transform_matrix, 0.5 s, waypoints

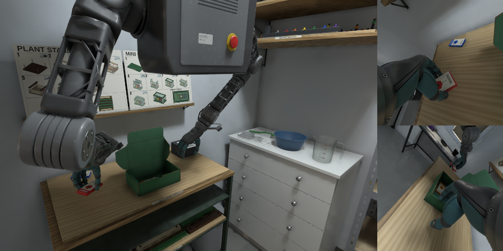R 224 -179 1011, 18 -1 -98, 7 100 0, 63, tips 15 8 124, 21 86 125, 4 86 125, -13 85 122. L 293 269 973, -1 -1 -100, -87 -49 1, 44, tips 16 -16 124, 21 -76 126, 4 -76 125, -12 -76 122. Base. Camera -505 443 1446, 73 -62 -29, -64 -77 2
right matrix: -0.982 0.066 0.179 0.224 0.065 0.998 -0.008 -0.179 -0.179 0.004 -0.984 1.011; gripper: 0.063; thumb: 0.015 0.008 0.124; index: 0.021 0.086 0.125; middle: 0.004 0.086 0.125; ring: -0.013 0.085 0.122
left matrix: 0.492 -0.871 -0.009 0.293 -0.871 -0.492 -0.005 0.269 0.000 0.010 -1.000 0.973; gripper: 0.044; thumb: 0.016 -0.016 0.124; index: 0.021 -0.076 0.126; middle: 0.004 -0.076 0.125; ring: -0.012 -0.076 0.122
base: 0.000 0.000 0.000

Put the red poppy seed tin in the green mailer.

right matrix: -0.982 0.066 0.179 0.225 0.066 0.998 -0.008 -0.179 -0.179 0.004 -0.984 1.011; thumb: 0.015 0.009 0.124; ring: -0.012 0.085 0.122
left matrix: 0.188 -0.982 -0.008 0.250 -0.982 -0.188 -0.003 0.130 0.002 0.009 -1.000 0.995; gripper: 0.030; thumb: 0.016 -0.042 0.117; index: 0.021 -0.059 0.122; middle: 0.004 -0.069 0.124; ring: -0.012 -0.072 0.121
